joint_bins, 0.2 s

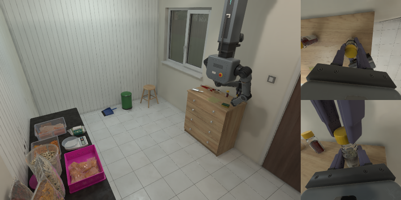R joints 24 6 -87 51 45 -5 -131, 530 42 911, 89 40 -22, 41 -91 0, 41. L joints 24 -10 -35 68 57 -91 143, 523 40 980, 9 4 -99, -27 -96 -7, 38. Torso joints 641. Base. Camera -1706 -1241 2075, 45 76 -46, 86 -51 0

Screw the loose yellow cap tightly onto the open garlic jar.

128 128 128 128 128 128 128 87 124 131 129 132 110 130 105 76 128 128 128 128
